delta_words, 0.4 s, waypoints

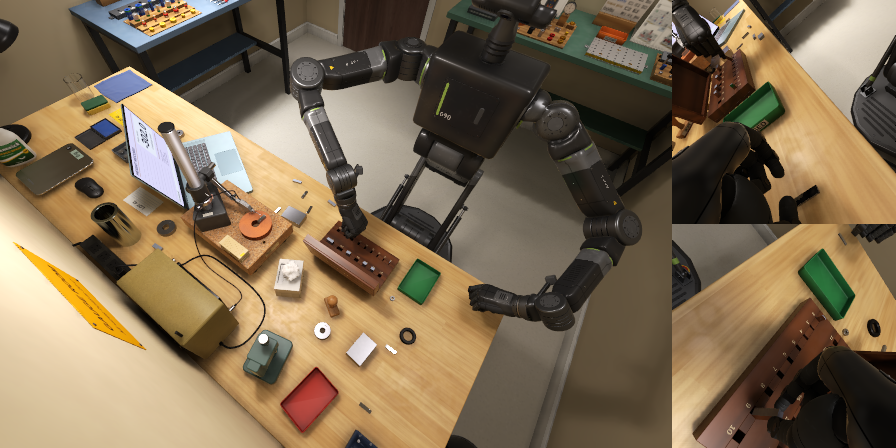R 75 883 537, -32 95 2, 81 28 -52, 0, tips 15 38 125, 16 58 125, 7 45 66, -10 42 59, -21 40 54. L 479 920 312, -5 100 4, 80 6 -60, 10, tips 18 -29 107, 17 -65 108, 6 -43 74, -10 -41 66, -21 -40 59. Base. Camera 1712, 4 84 54, 100 -4 0

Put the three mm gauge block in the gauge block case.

R down 1 near 1 tipaway 2 tipleft 1t501505498i501496499m500500500r500500500l501500501 L right 2 down 34 tipaway 0 open 1t500501500i500500500m500500500l500500500 B500500500
